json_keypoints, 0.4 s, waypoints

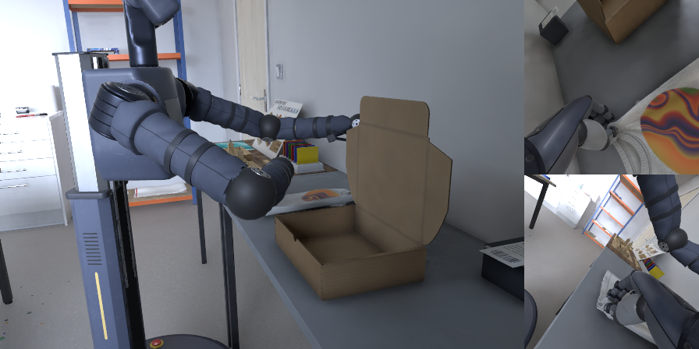R 319 106 29, -11 31 -94, -32 89 33, 0, tips 16 43 123, 22 57 125, 5 56 125, -12 50 122, -28 52 109. L 634 230 29, -11 31 -94, -32 89 33, 0, tips 17 -47 121, 21 -60 125, 4 -55 124, -12 -52 122, -28 -54 109. Base. Camera 419 -1044 433, -7 97 -25, 100 7 -4
{"right": {"points": [332.6, 69.2, 142.7, 322.5, 97.3, 26.1, 316.1, 115.1, 32.6], "thumb": [16.2, 42.7, 123.0], "index": [21.6, 56.6, 125.5], "middle": [4.8, 55.5, 125.4], "ring": [-12.3, 50.2, 122.1], "little": [-28.0, 52.1, 109.5]}, "left": {"points": [646.9, 192.7, 142.7, 630.7, 238.7, 32.6, 637.1, 220.9, 26.1], "thumb": [16.6, -46.9, 121.2], "index": [21.0, -59.7, 125.4], "middle": [4.4, -55.4, 124.5], "ring": [-12.2, -52.4, 121.8], "little": [-27.8, -54.4, 108.8]}, "base": [0.0, 0.0, 0.000]}

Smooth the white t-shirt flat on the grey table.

{"right": {"points": [334.8, 62.6, 137.0, 323.6, 92.4, 20.9, 317.3, 110.1, 27.8], "thumb": [21.0, 80.2, 98.7], "index": [19.2, 32.2, 113.5], "middle": [5.0, 42.9, 119.0], "ring": [-12.3, 50.1, 122.0], "little": [-27.9, 52.1, 109.5]}, "left": {"points": [649.1, 185.9, 138.1, 632.4, 232.7, 28.4, 638.7, 215.0, 21.7], "thumb": [21.2, -79.7, 99.5], "index": [19.6, -35.2, 114.1], "middle": [4.6, -46.2, 119.1], "ring": [-12.2, -52.3, 121.8], "little": [-27.7, -54.3, 108.8]}, "base": [0.1, 0.0, 0.000]}
